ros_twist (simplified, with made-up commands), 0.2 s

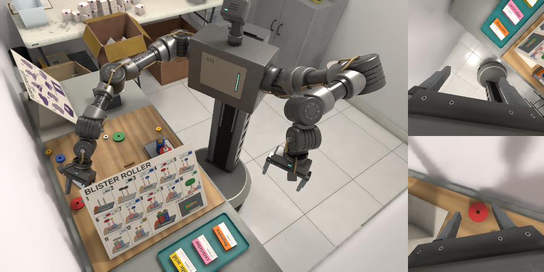R 818 -253 69, 57 7 -82, 11 -99 -1, 70. L 479 415 315, 0 0 -100, 0 -100 0, 110. Base. Camera 1083 397 1090, -60 -28 -75, -50 86 8

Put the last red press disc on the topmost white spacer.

right_twist: {linear: {x: 0.033, y: 0.007, z: -0.032}, angular: {x: -0.01, y: 0.01, z: -0.10}}
right_gripper: {position: 0.070}
left_twist: {linear: {x: 0.000, y: 0.000, z: 0.000}, angular: {x: 0.00, y: 0.00, z: 0.00}}
left_gripper: {position: 0.110}
cmd_vel: {linear: {x: 0.000, y: 0.000}, angular: {z: 0.00}}
